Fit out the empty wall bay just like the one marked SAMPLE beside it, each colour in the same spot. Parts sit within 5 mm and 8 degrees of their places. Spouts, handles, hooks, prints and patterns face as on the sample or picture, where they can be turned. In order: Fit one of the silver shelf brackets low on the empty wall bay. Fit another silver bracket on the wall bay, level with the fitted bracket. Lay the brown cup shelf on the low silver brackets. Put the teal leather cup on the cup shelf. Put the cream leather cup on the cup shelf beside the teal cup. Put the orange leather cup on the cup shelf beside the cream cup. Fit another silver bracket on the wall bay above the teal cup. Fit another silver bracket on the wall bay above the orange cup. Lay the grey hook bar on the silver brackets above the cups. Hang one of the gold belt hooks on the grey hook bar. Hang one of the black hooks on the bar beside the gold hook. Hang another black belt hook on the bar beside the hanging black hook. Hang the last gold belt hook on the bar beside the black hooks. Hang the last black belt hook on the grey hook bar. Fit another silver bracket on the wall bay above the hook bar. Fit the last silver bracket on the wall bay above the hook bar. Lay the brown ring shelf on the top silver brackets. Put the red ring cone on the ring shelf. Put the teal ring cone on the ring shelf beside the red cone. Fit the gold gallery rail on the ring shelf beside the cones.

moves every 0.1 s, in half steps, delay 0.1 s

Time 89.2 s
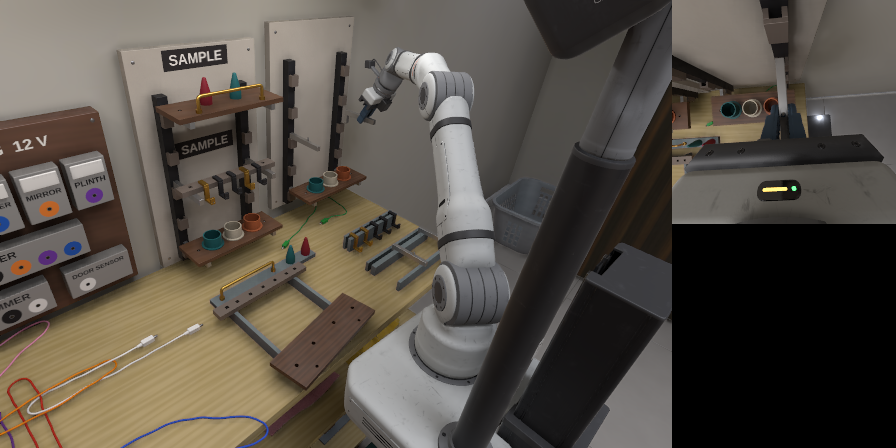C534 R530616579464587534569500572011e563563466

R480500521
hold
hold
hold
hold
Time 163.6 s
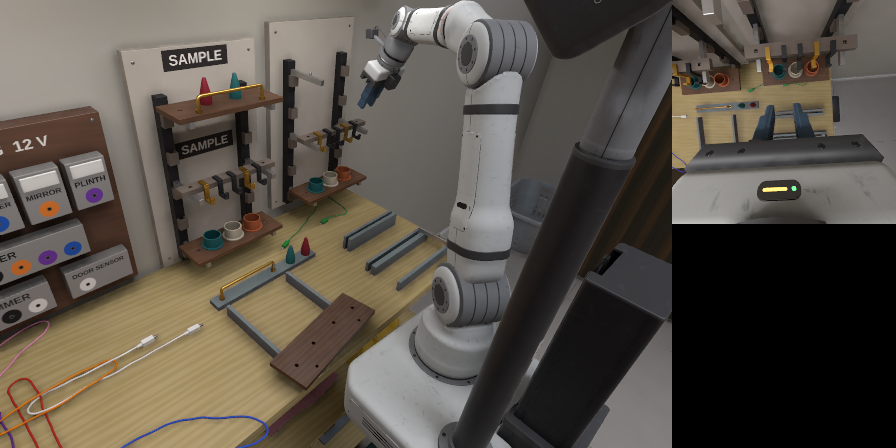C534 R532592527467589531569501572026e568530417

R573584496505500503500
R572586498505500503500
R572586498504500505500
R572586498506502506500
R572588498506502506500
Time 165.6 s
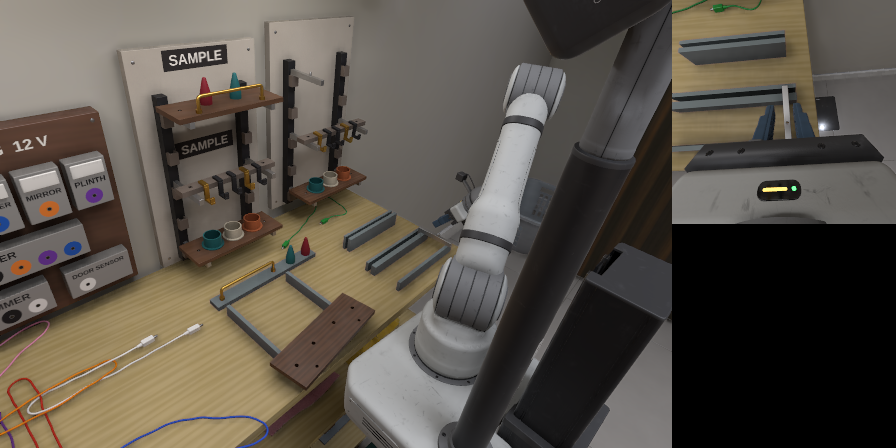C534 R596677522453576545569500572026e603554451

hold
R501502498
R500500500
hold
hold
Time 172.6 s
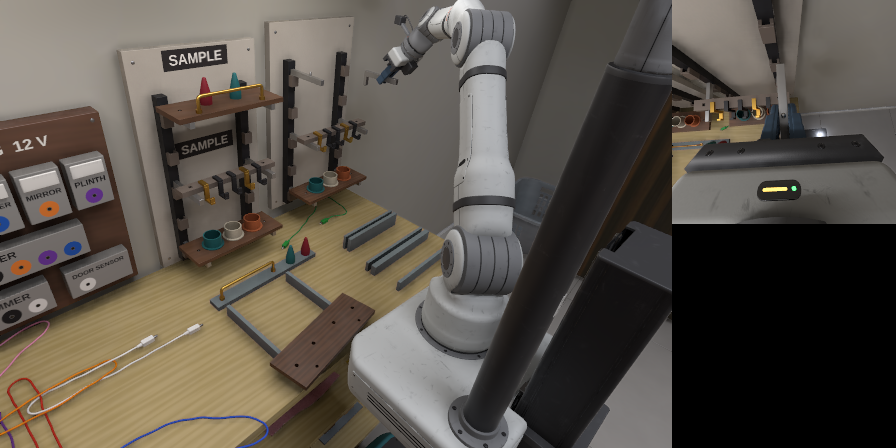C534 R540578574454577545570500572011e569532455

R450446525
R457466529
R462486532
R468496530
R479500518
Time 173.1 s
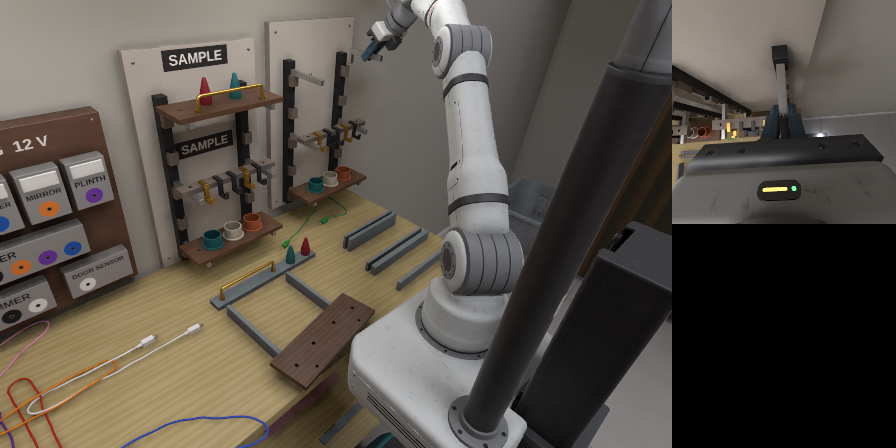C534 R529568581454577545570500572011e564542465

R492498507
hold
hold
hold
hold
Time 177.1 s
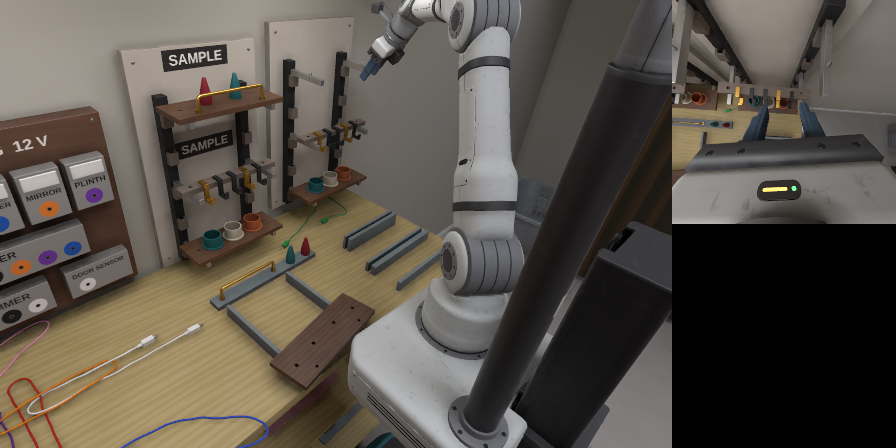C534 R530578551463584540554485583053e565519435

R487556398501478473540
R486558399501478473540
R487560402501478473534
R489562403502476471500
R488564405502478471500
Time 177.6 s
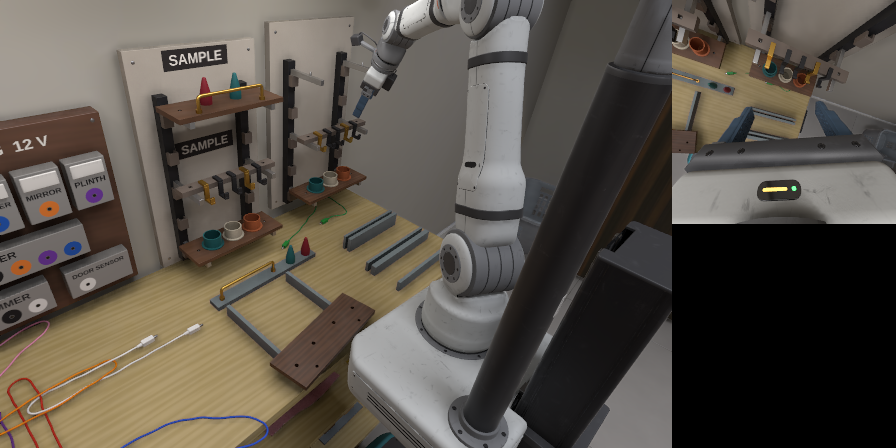C534 R527592526477591535532473591098e564512418

R488566405502478471500
R488566405501478473500
R489566406501476473500
R489564406502476471500
R487564407502476471500
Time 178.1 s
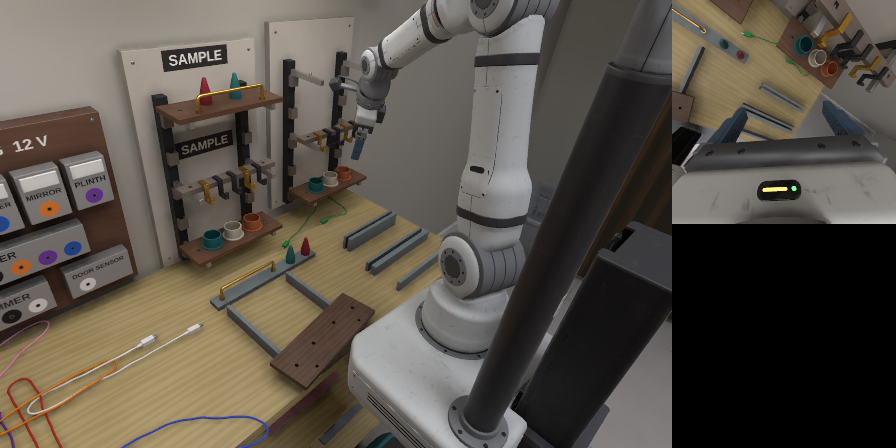C534 R524609502493594535505466594109e563509408

R487564407502476471500
R488564407502478471500
R488564407504478472500
R488564407503476474500
R489564406501476473500
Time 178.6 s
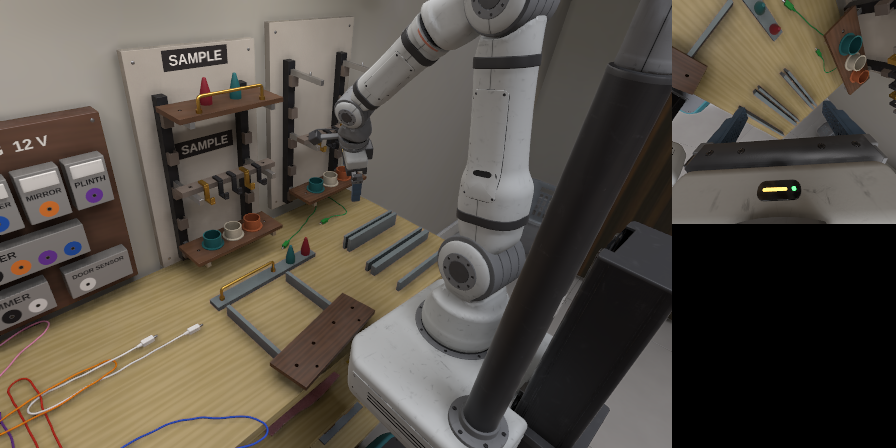C534 R520626478509592538477465591109e559509404

R490564408501478473500
R487564409501478473500
R487566409501478473500
R489568410501478473500
R490570413501478473500
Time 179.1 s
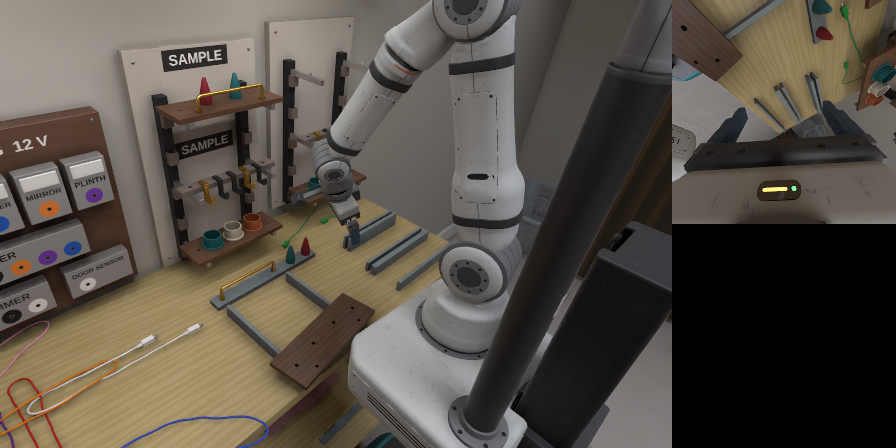C534 R517643455523587543452472583109e543513405

R489570415503478474500
R488572416503478474500
R489574419501478473500
R488576421501480473500
R489576424501480473500
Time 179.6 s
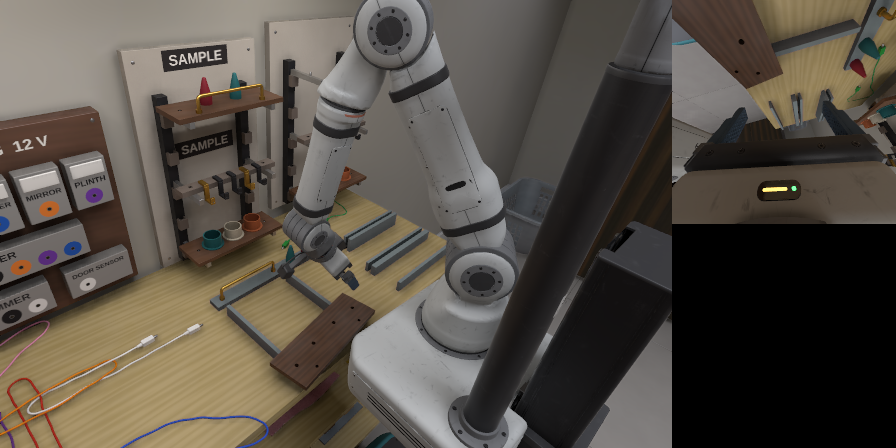C534 R514661433534579550431484571109e514526398

R490574426503478474500
R491566436501482478500
R493556451500486484500
R495546468499492490500
R496540482500494496500
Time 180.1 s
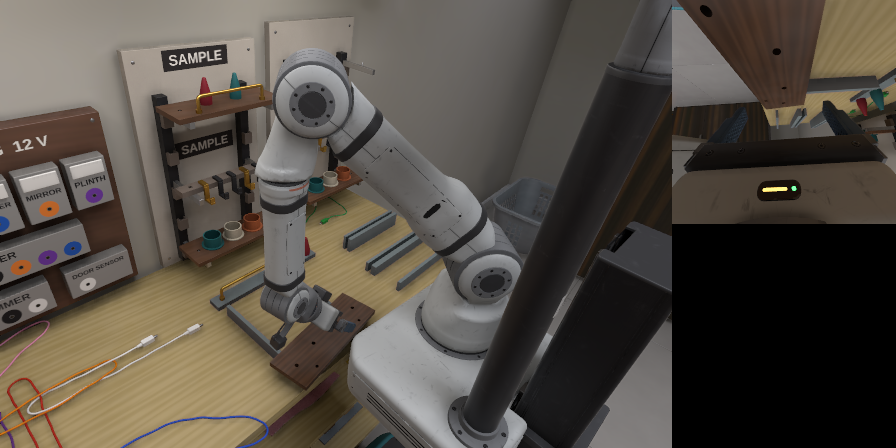C534 R511678417540571558419497559109e494545383

R498524492
R499510497
R502500501498500499500
R502500501
hold
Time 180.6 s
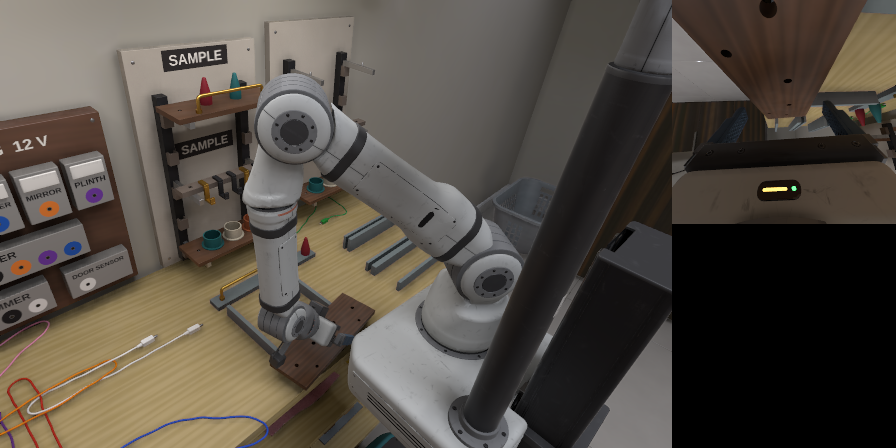C534 R511682416540571558418499558109e492548382

hold
hold
R500514500
R498530499
R498540499
R500536500
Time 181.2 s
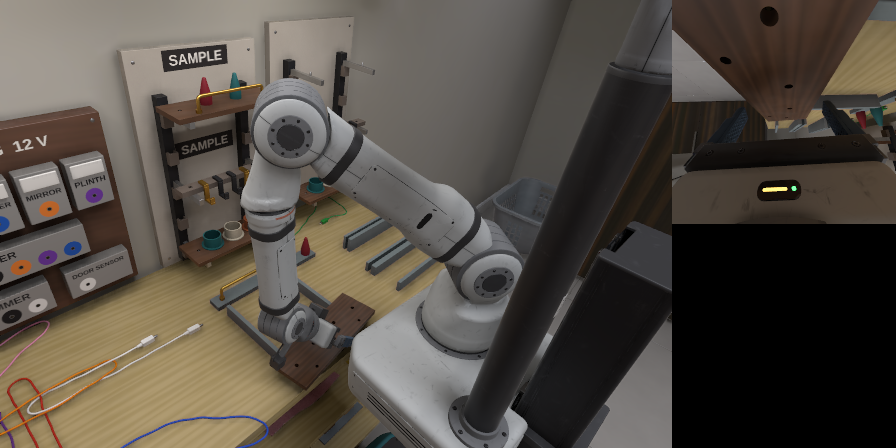C534 R511686416541570558418499558109e488553382

R502522501
R500508500
hold
R500500500500500500480
hold
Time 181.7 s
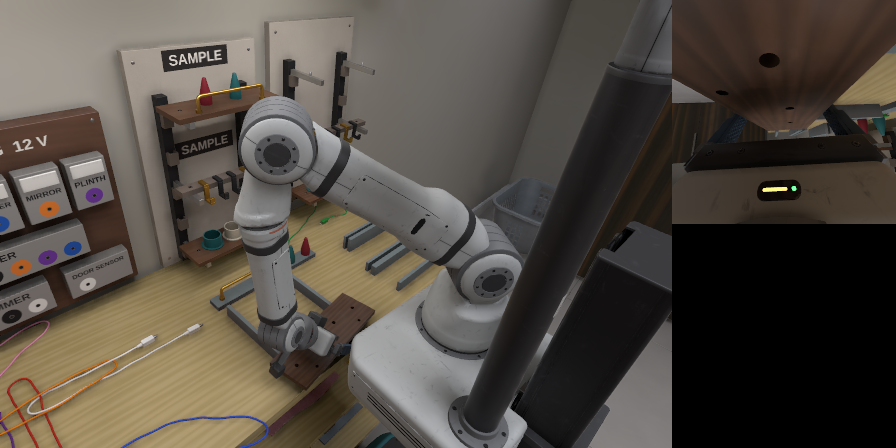C534 R511690416540571558418499558109e486556382

hold
hold
hold
hold
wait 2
R500480500
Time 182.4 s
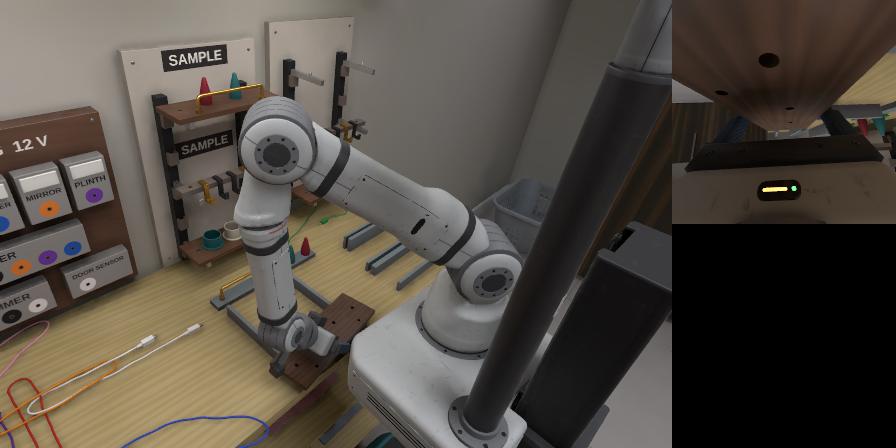C534 R511690416541571558418499558099e486556382

R500460504
R501444519
R503440536500502500500
R504432556
R505424571502502501500
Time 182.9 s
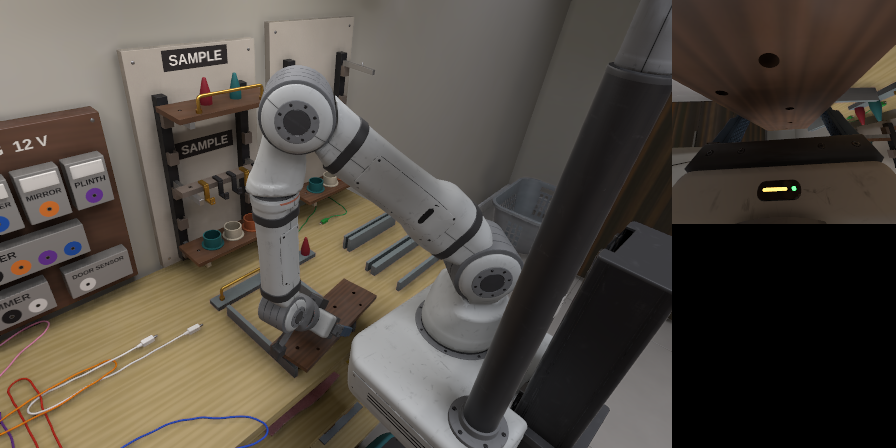C534 R511677423541571557419499559099e495543389

R506418578502502501500
R505416580
R505418580503502499500
R505418580503504499500
R505416580
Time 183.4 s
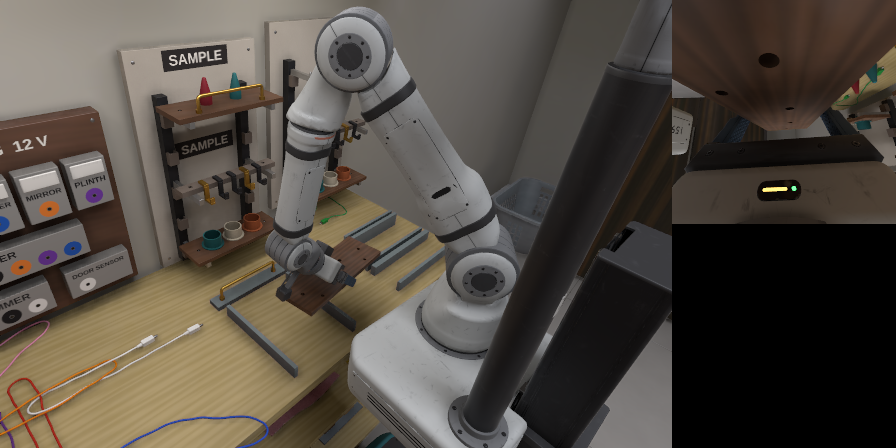C534 R513657443542571557420499560099e515526403

R503416579500502500500
R503416579
R504418582502502501500
R504418582
R505416580503504499500
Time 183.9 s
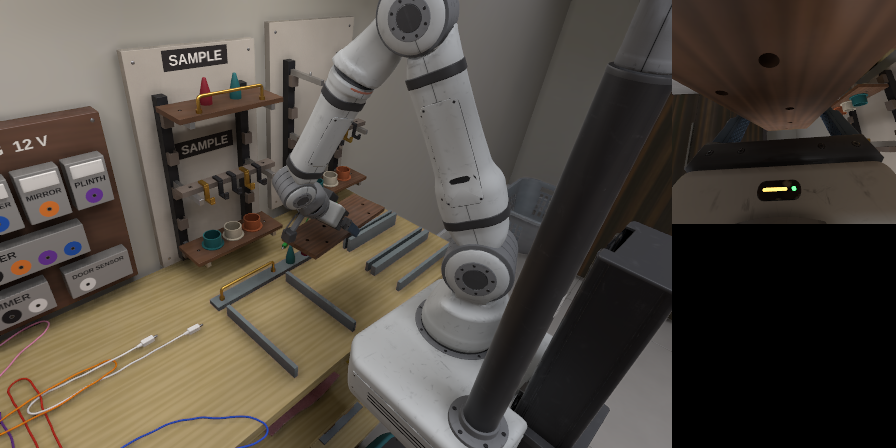C534 R514636464543571556421498562099e535516408

R503416579
R502416581
R502418581502502501500
R505416580
R505416580502502501500
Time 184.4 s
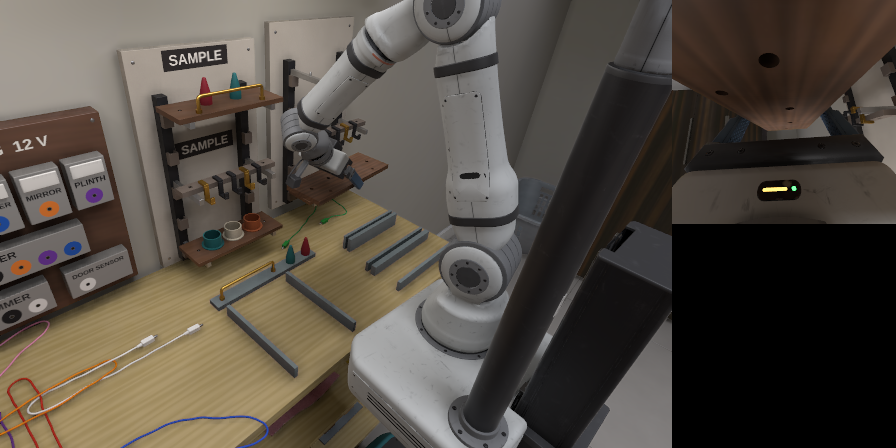C534 R516615484544571555423498564099e546513409

R505416580501502498500
R505418580501504498500
R504418582
R504416582502502501500
R505416580502502501500
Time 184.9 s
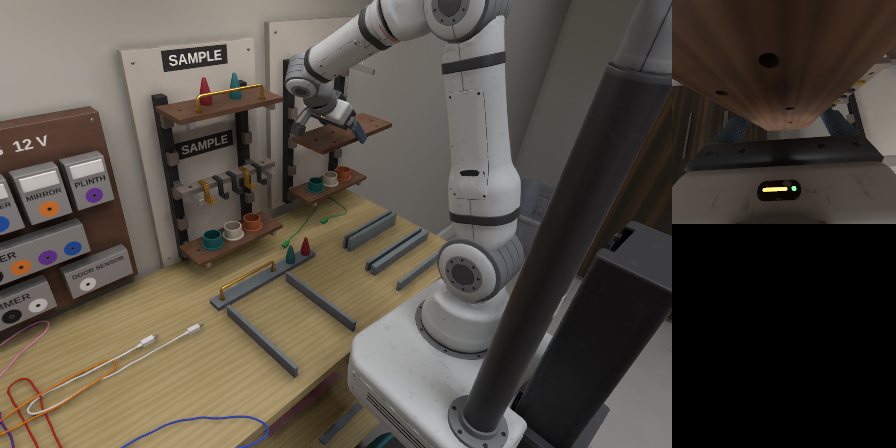C534 R517594505545571554425498566099e549513413

R505416580
R504418582503502499500
R502422585503502499500
R500428589
R494438596502502501500
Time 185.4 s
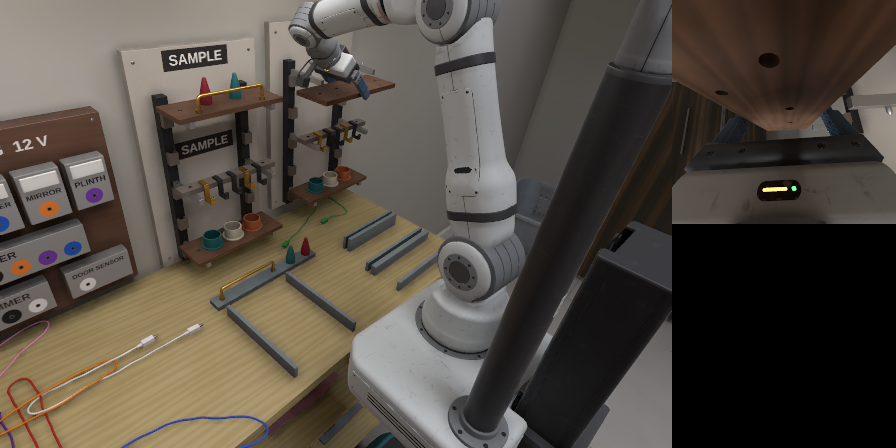C534 R518573526546571553426498567099e547516422

R490450603502504501500
R485466608
R480480609503502499500
R477494601503502499500
R477504590
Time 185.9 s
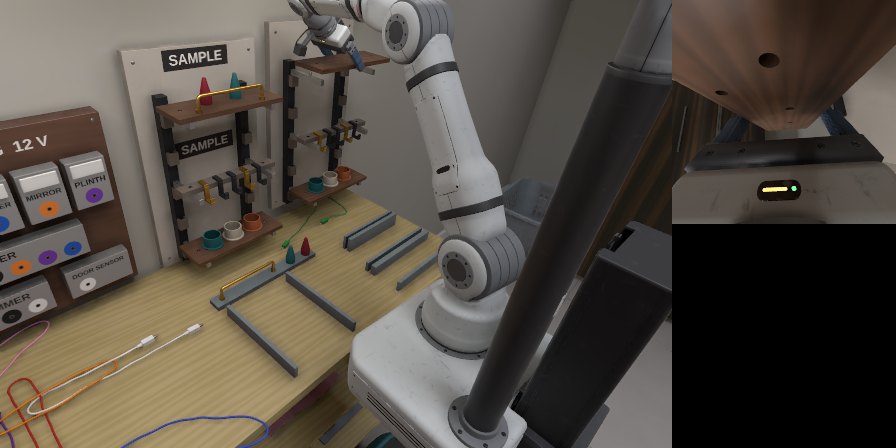C534 R514566552548571552428498569099e536532444

R482516563
R489520537
R497512514
R498502504
R500498500
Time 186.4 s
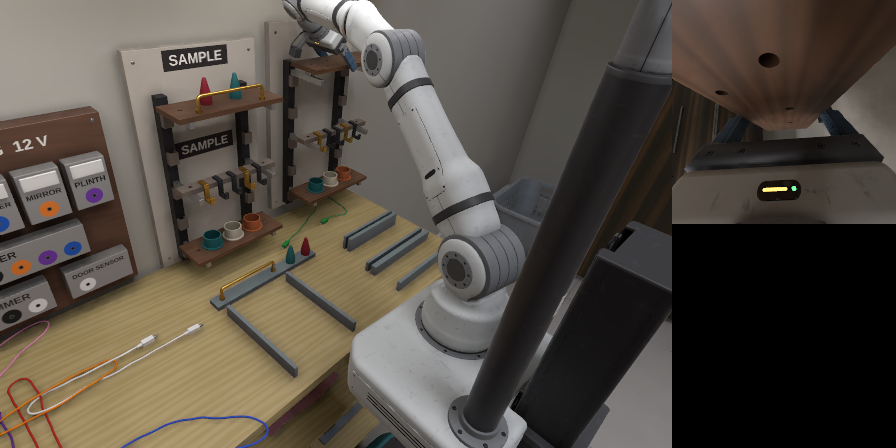C534 R511570562548571552428497569099e532542453

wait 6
R501496498
hold
hold
hold
R500504500
R500508500
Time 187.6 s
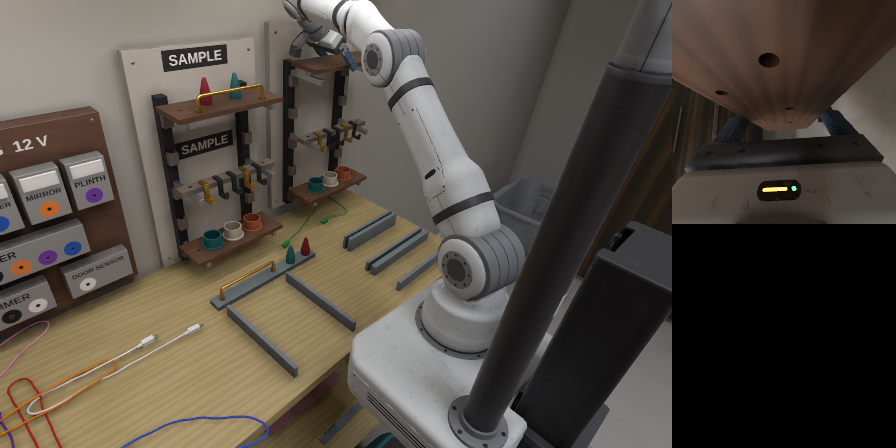C534 R511570562548571552428497569099e532542453

R500512500
R498512499
R499516497
R501516498
hold
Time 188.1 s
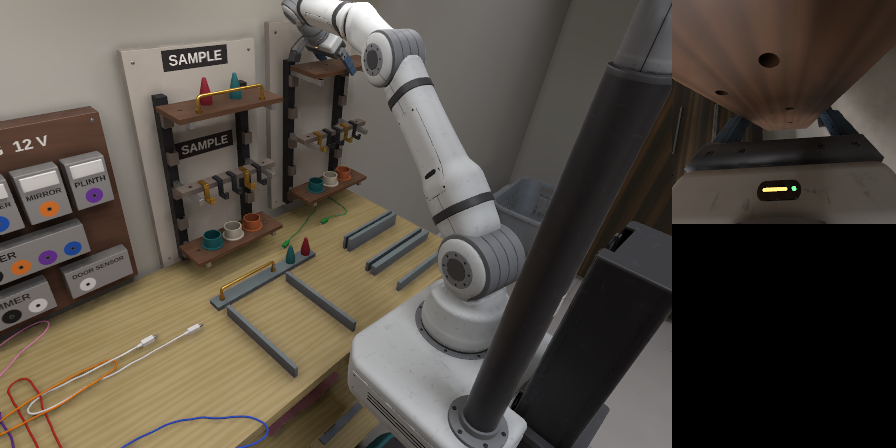C534 R511574562548570552428497569099e532541453

hold
R500500500
hold
R500500500500500500510
R500500500500500500507
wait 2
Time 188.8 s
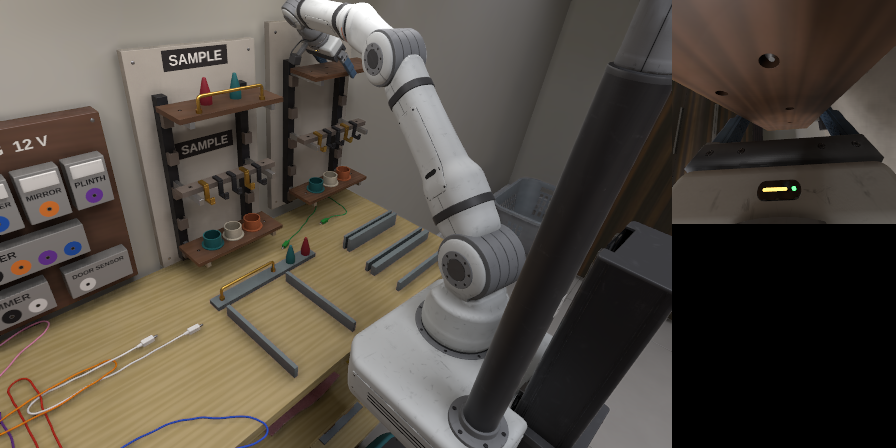C534 R511575562548570552428497569106e532541453

hold
hold
R490486490
R482472479
R477460467499502502500
R481460460
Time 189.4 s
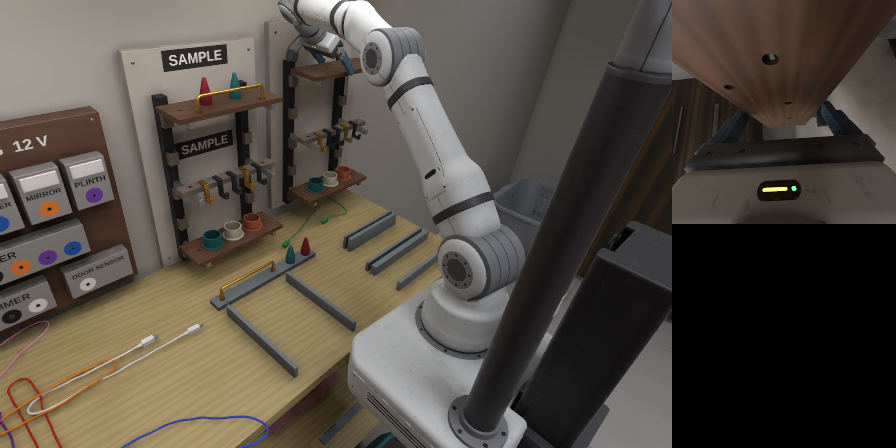C534 R508570559548571552428497570106e531540451

R497466446496506507500
R514474428494510515460
R528476406491514520460
R532482394489516524460
R526502393488520527460
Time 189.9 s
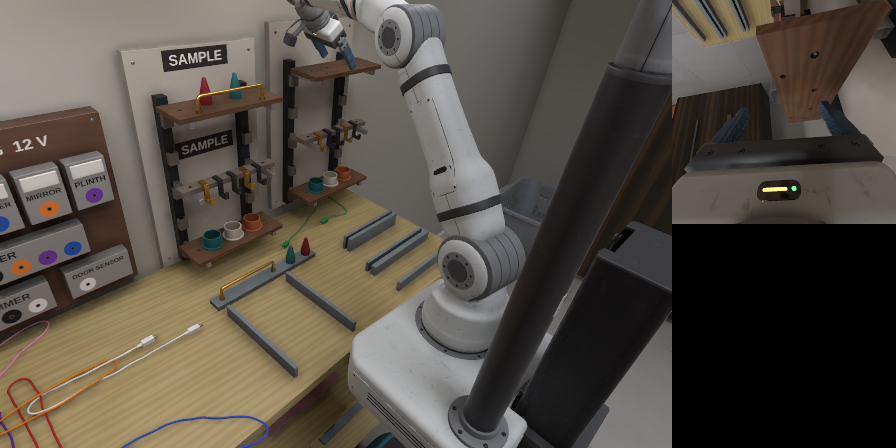C534 R511563539542579544435492576094e539526437

R519526401487522529460
R509558416486522531460
R498582433486522531466
R487600452488520527500
R480608466489518526500
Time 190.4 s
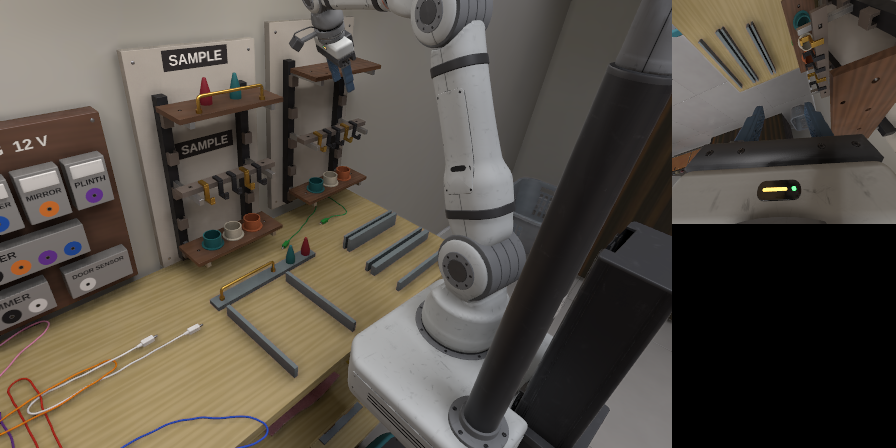C534 R512579520527592529453486587049e548517426

R478614473489516524500
R477612474489516524500
R479610475489516524500
R477610474489516524500
R477610474489516524500
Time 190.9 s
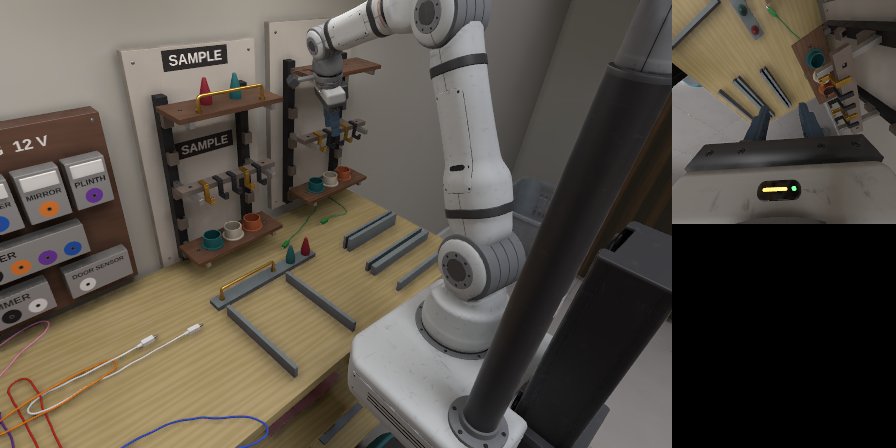C534 R507607513510598518469486594042e547519429

R477610474491516525500
R478608477491518525500
R478608477489518524500
R477610476489516524500
R477610476491516525500
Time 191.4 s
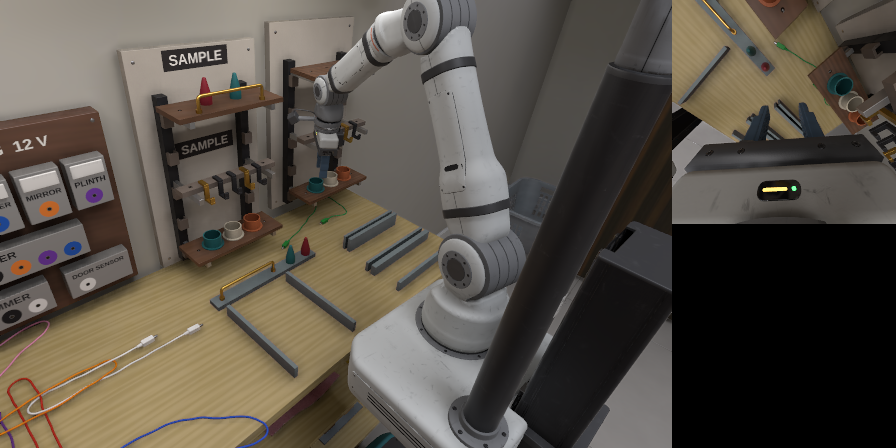C534 R501636507492599509487490599042e544524437

R479608475491516525500
R478606477491516525500
R478604477490516522500
R479600480491514520500
R484584483493512517500
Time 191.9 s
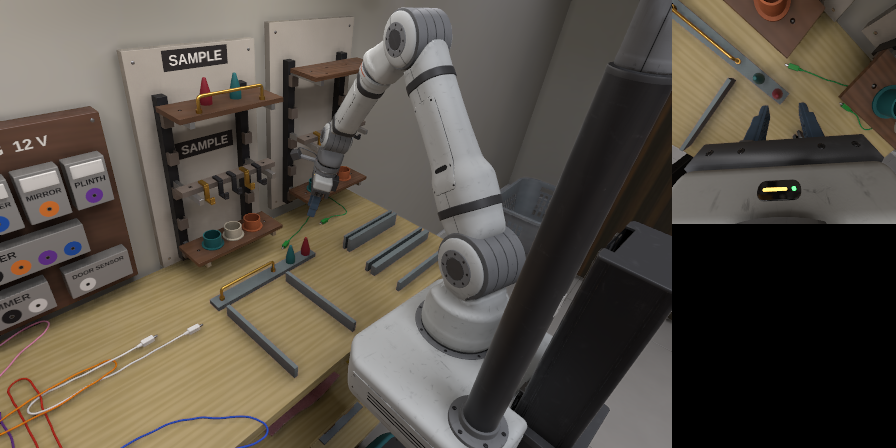C534 R495663501473596503502497600042e539534449

R489568487495510513500
R491552491497506510500
R495544493
R499526497499502502500
R500510500499500502500
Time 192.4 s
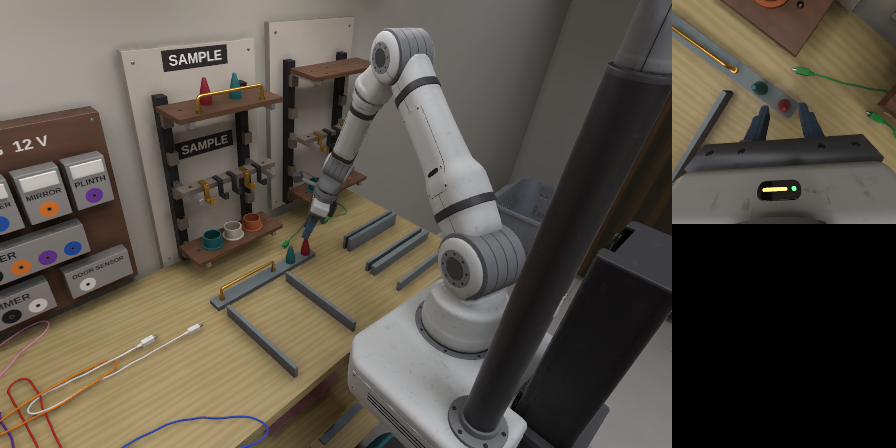C534 R493677499466594502507500600042e536542456

hold
hold
hold
R500514500
R500530500
R500542500
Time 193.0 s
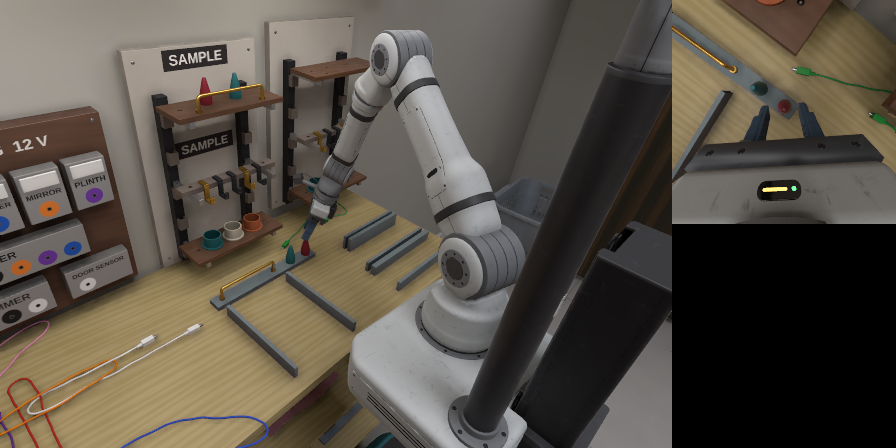C534 R493679499465594502506500600042e535544457

R500542500
R501542498
R500540500
R500538500
R500534500
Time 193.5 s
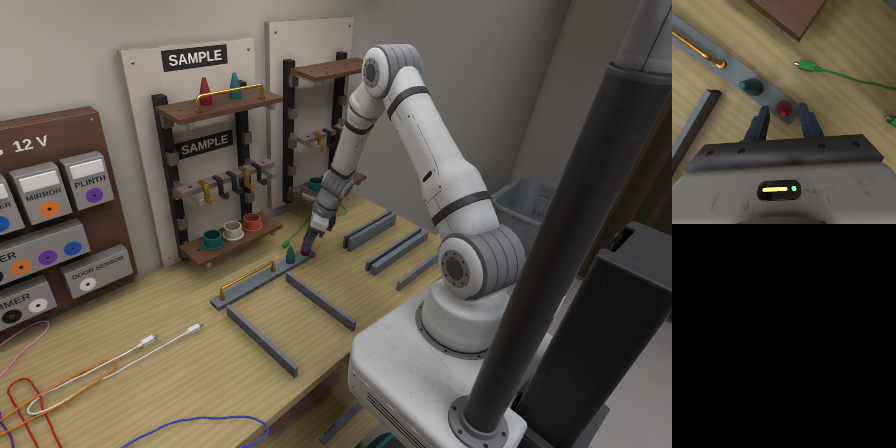C534 R493689499465594502506500600042e533552462

R500522500
hold
hold
R500498500500500500476
hold
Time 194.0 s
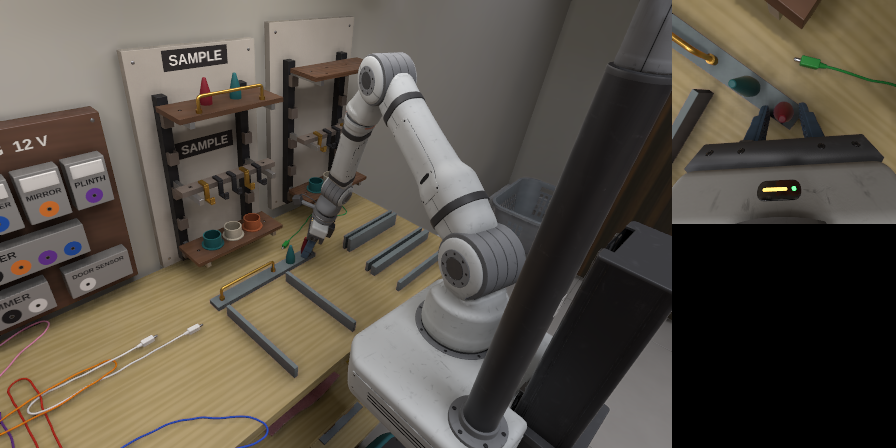C534 R493693499465594502506500600042e532554464

hold
hold
hold
hold
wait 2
R500478500
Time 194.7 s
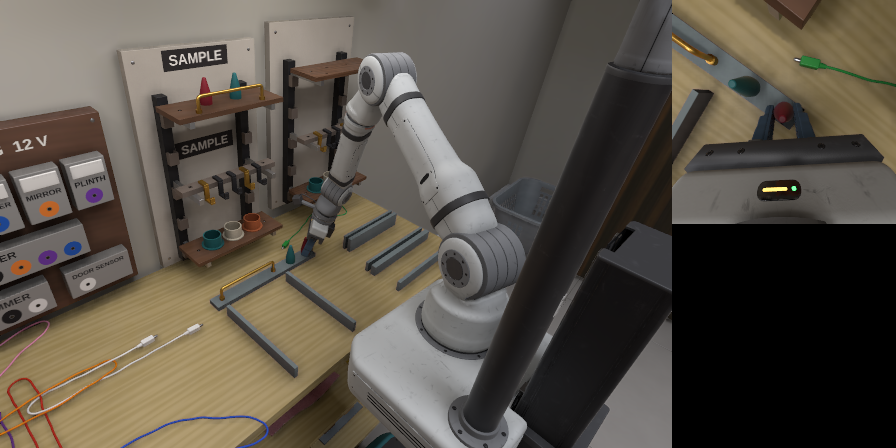C534 R493693499465594502506500600026e532554464

R502456501500502500500
R504438505500504500500
R507430508500506500500
R508414515500510500500
R511398522500512500500
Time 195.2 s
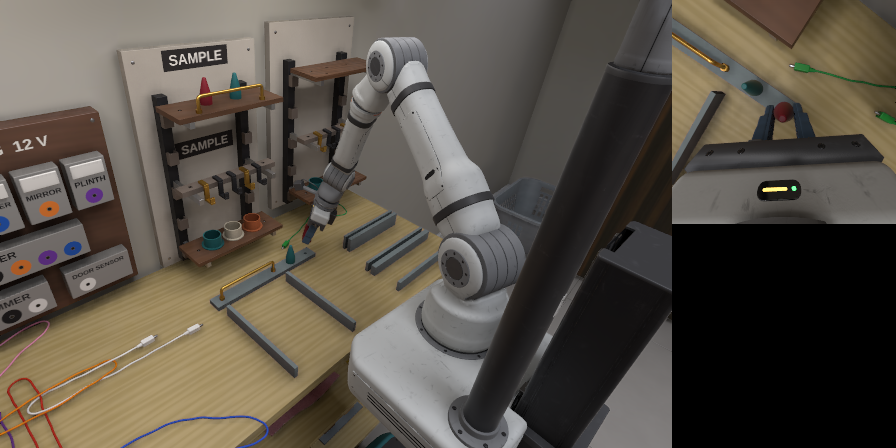C534 R494678501465594504511500599026e536543457

R514386525500514500500
R514384525500514500500
R514384525500516500500
R514384525500516500500
R515384524499514502500
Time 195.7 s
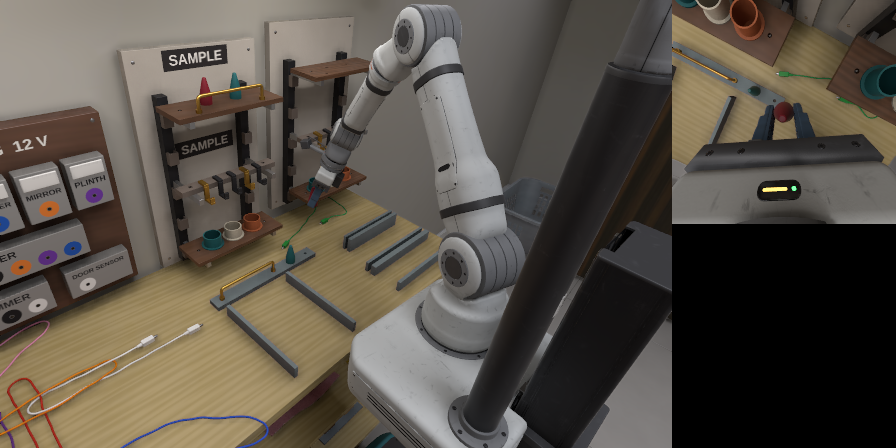C534 R497648508466594508524500597026e546527443

R514386525499514502500
R514386525500514500500
R514384525500516500500
R514384525500516500500
R514384525500516500500
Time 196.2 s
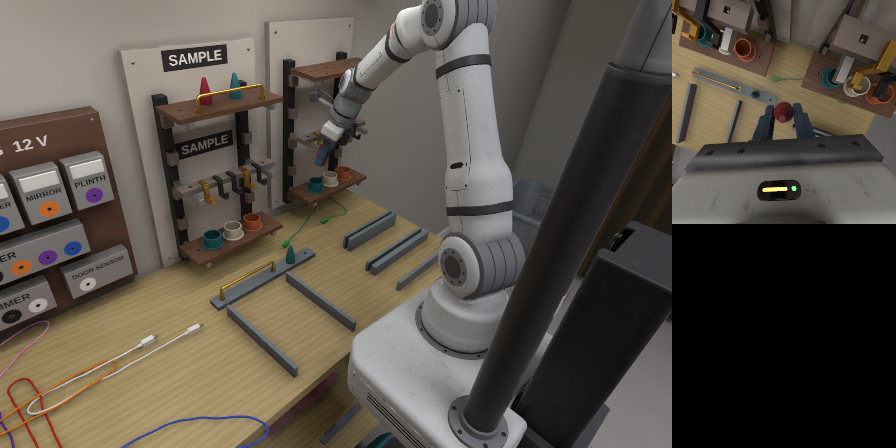C534 R501619514467594513537500593026e553519432

R514386525500514500500
R514386525500514500500
R514386525500514500500
R514384525502514501500
R514384528502516501500
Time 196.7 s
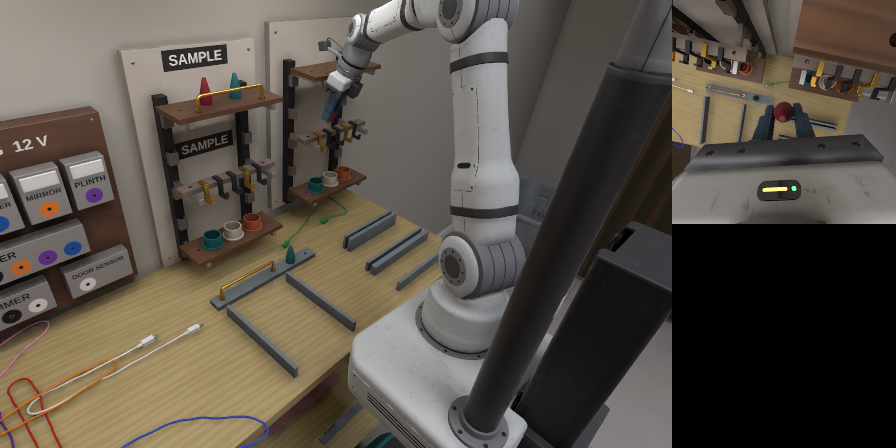C534 R505589520469594517548500588026e557515426

R512386532500516500500
R507394547500516500500
R499408565500518500500
R490432590499518502500
R483456604499518502500
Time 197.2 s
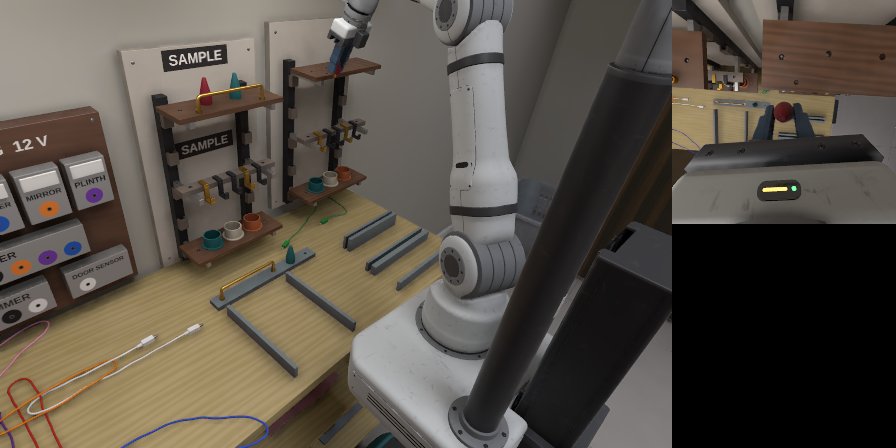C534 R506563534472593522561500579026e555520435

R478486609502516501500
R475504598502514501500
R481520569502510501500
R488528543
R494520520502502501500
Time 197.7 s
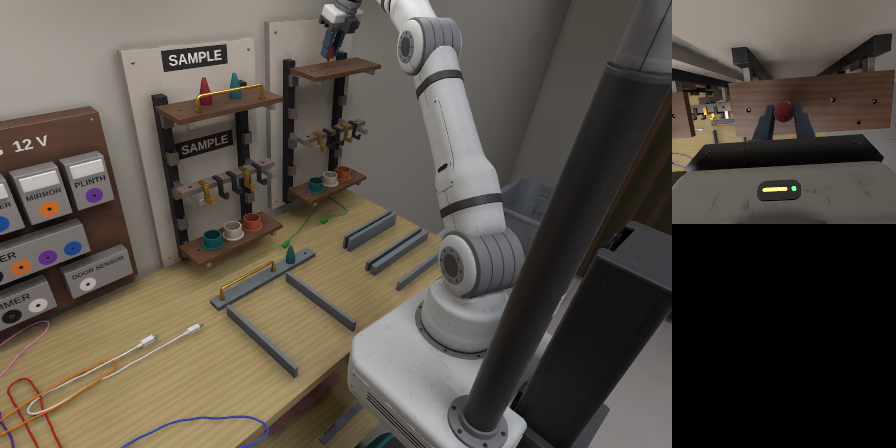C534 R502564554474593525569500572026e548537456

hold
hold
hold
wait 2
R500506500
R500512500
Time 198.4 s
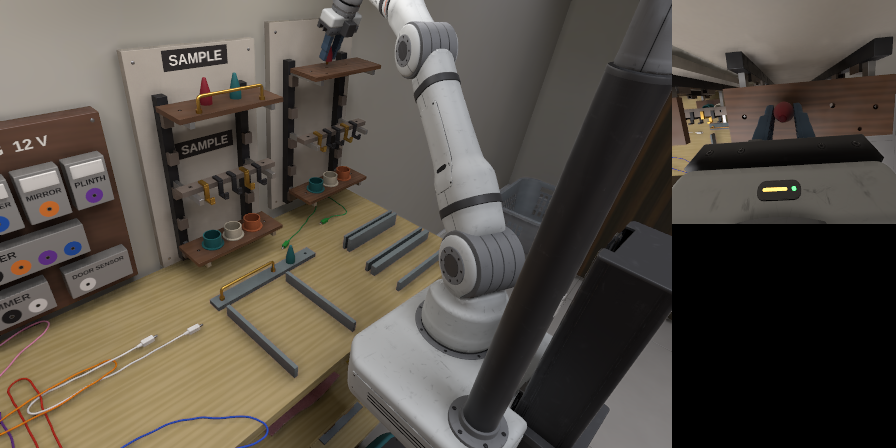C534 R501566555474593525569500572026e547538457

R500514500
R500514500
R500516500
R500518500
hold
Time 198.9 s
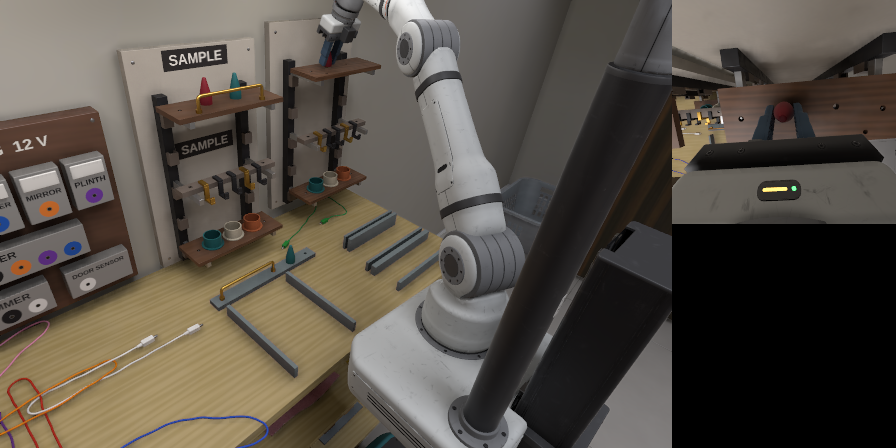C534 R501570555474593525569500572026e548536456

R500506500
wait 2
R499510502
R498514504
R497520505
R496524507
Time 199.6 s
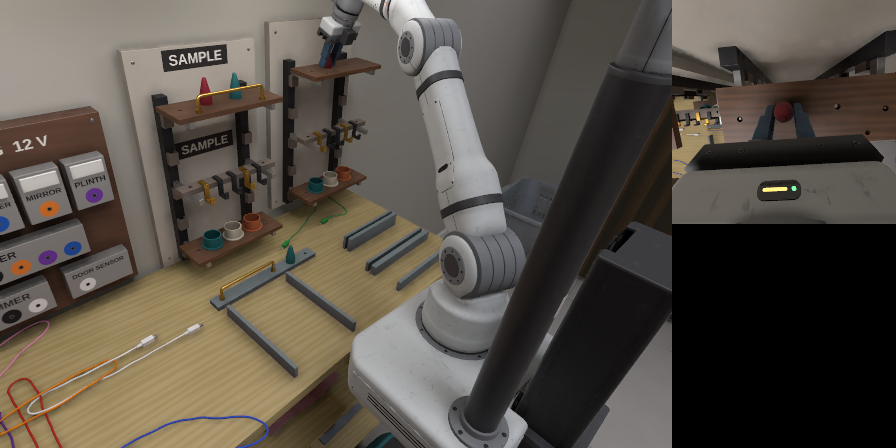C534 R501570555473593526569500572026e548536455

R496526507
hold
hold
R497514505
R498506504
R499498502
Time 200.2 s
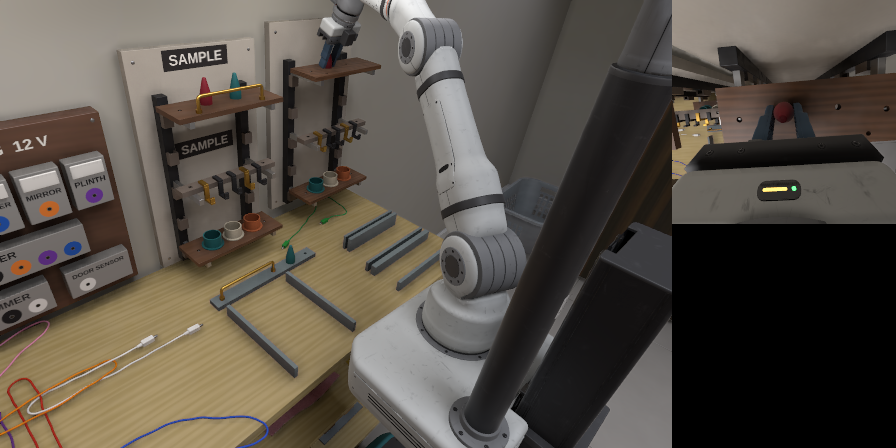C534 R501570555473593526569500572026e548536455

R501492498
hold
R501492498
R501494498
hold
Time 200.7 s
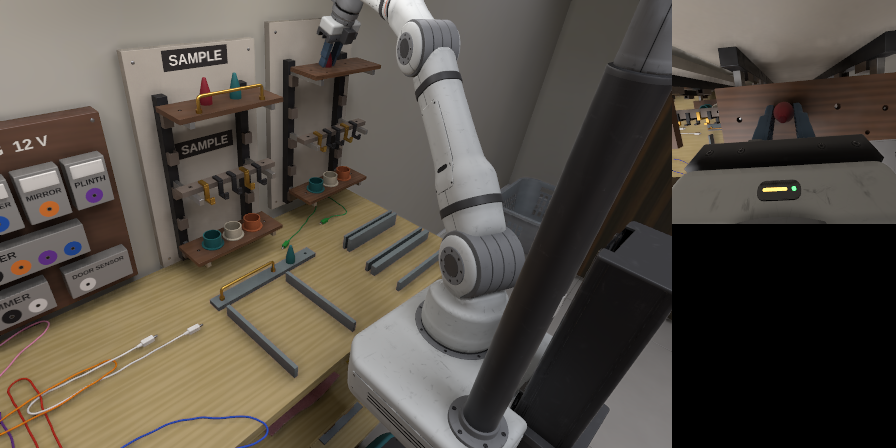C534 R501569555474593525569500572026e548537456

hold
R501502498
R500508500500500500510
R500508500500500500508
hold
